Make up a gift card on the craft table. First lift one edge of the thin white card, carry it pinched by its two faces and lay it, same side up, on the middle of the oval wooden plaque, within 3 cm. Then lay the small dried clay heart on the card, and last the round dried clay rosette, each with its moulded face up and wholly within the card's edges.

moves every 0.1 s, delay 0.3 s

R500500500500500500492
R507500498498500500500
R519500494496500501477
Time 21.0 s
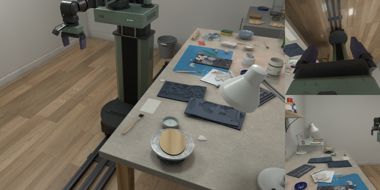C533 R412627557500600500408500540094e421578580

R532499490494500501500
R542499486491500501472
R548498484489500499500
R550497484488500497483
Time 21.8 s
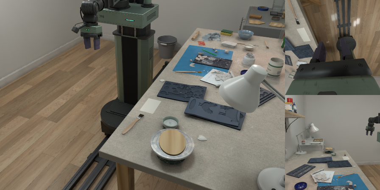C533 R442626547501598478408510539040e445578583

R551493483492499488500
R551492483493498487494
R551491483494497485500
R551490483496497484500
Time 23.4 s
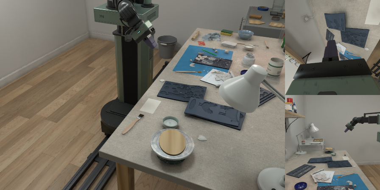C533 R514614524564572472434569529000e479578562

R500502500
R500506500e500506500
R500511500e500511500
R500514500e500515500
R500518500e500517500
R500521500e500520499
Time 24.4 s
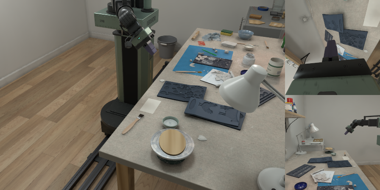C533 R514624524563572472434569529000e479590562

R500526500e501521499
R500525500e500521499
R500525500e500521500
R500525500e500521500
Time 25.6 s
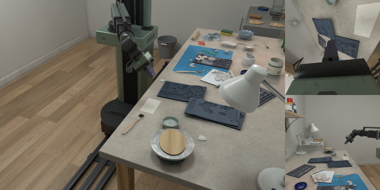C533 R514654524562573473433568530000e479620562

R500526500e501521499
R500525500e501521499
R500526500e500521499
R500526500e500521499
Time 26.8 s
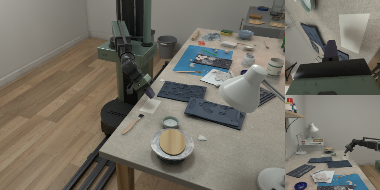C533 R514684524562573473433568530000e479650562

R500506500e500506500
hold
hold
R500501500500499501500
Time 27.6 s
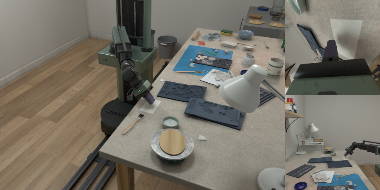C533 R514693525560575474431566529000e480656562

R500507500503500507500
R500505500503500505500
R500503500
hold
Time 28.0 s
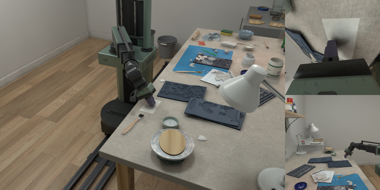C533 R515697526550584478423554533000e486656560

hold
hold
R497502501
R493501503500500500500
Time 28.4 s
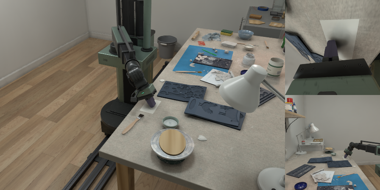C533 R515697526548585479422552534000e486656560

R488501506
R482501508
R483501507
R484501507
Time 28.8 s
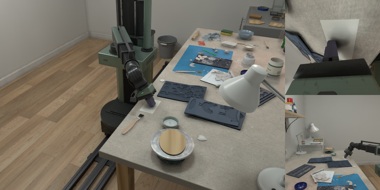C533 R513697527549584479423554533000e484656561

R485501507
R485501506
R485501506
R484501506
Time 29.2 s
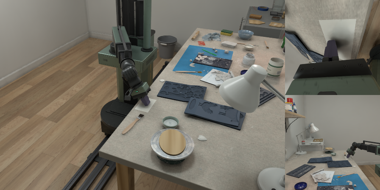C533 R506697530549585479422553533000e478656565

R487501505
R491501504
hold
hold
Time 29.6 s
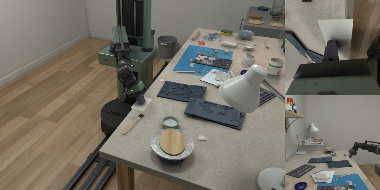C533 R500697532549585479422553533000e473656567

R499501500
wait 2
R496501501
R494501502
R495501502
R498501501500501500500
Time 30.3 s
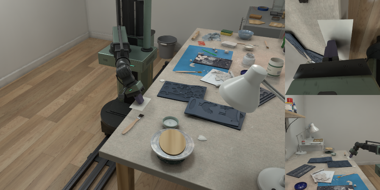C533 R499697533548585479422553534000e472656568

R498498501499501497500
R498494501497500494535
R498489501495500490500
R496485501494500487540
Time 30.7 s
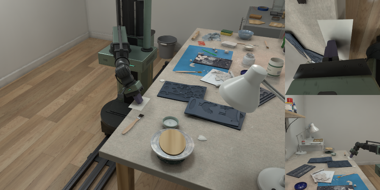C533 R497697533550584478423554534000e470656569

R494482502494499486540
R493481503494499485540
R492480504493500485540
R491479504493500486540
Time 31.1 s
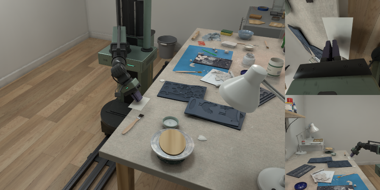C533 R496692534562574473432567529019e463656573

R491478504494500486539
R493477503494500486500
R495481502495500488500
R496486502496500491500
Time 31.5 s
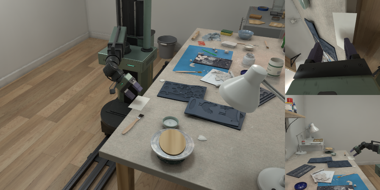C533 R492683536576556467448583522077e455656577

R498492501
hold
hold
hold
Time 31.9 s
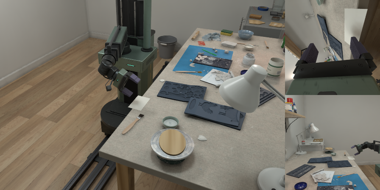C533 R490676537583541464462591516094e451656579

R500502500
R500508500e500509500
R500517500e500516500
R500524500e500521499
R500527500e501522499
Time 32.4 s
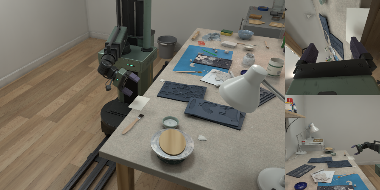C533 R490677537584541464462591516094e451657579

R500526500e501522499
R500523500e500521500
R500516500e499519500
R500507500e499509500
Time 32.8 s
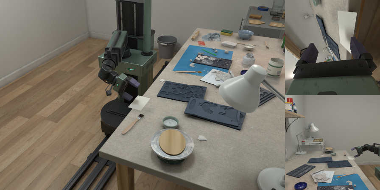C533 R490687537583542464461591516094e451667579

hold
hold
hold
R501500500
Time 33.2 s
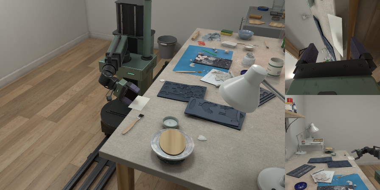C533 R490692537584541464462591516094e451672579

R505500498
R509500496500501499500
R510500495
R509500496500501500500
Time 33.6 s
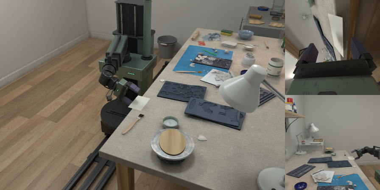C533 R491692536584541464462591516094e452672579

R506499497
R502499499
hold
R500500500500500500460
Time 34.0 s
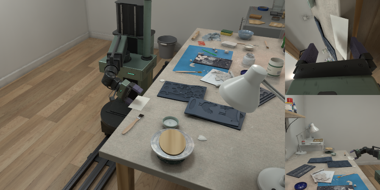C533 R495692534583540462463591516094e455672578

R500500500500500500460
R500500500500500500460
R500500500500500500460
R500500500500500500460
R500500500500500500460
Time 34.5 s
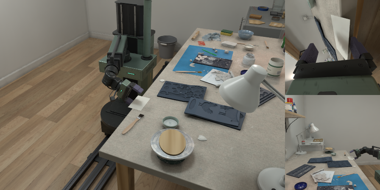C533 R495692534583541462463591516084e455672578

R500500500500500500460
R500500500500500500466
hold
hold
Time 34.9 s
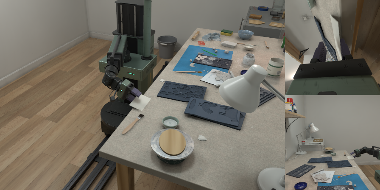C533 R495692534583541462463591516027e455672578

R501500500
R507498497500500498500
R516495493499500497500
R525493489498500496500
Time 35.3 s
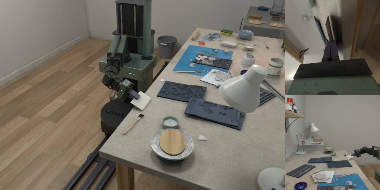C533 R495692534583541462463591516000e455672578

R531491486497500494500
R534490484497500494500
R532490485498500495500
R519493492499500497500
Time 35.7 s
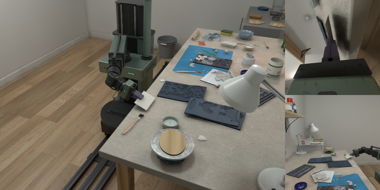C533 R503689531585536462468593515000e463672574

R505497498
hold
R500500500
hold
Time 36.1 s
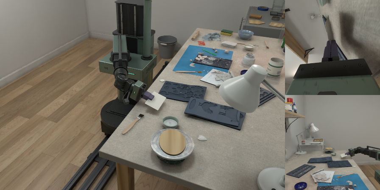C533 R514686526587530461473596512000e469672570

R500495500e500496500
R500488500e500488500
R500480500e500482500
R500474500e499479500
R500471500e499478500
